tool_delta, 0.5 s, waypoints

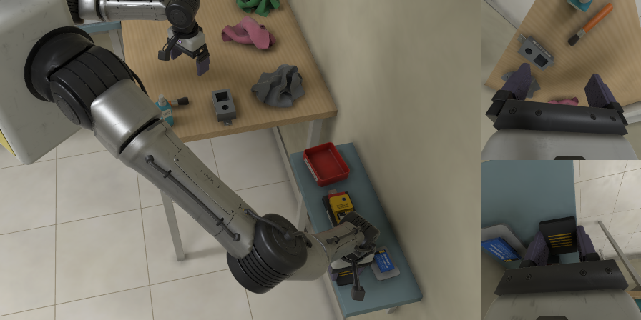R 230 1119 527, 0 100 0, -98 0 -21, 49. L -157 946 1079, 0 100 0, -75 0 66, 94. Base. Camera 1133, -1 79 61, 100 2 0

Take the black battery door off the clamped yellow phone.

R500499500500500500510 L500500500 B500500500
